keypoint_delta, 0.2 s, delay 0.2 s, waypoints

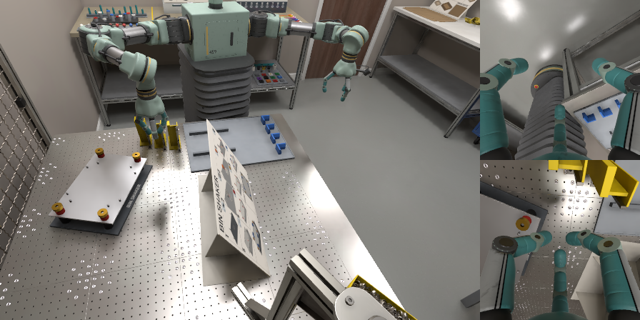R -267 599 752, -1 100 1, 98 1 -21, 22, tips 0 -21 145, 15 9 144, -16 10 144. L 483 588 1100, 1 100 0, 18 0 -98, 94, tips 0 55 146, 47 -27 147, -47 -27 147. Base. Camera 767, 4 69 72, 100 -6 0

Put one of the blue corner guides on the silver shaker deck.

R608510548490500480506501522t500497501i505503502m495502502 L500500500498500504501500495i500500500m500500499 B500500500
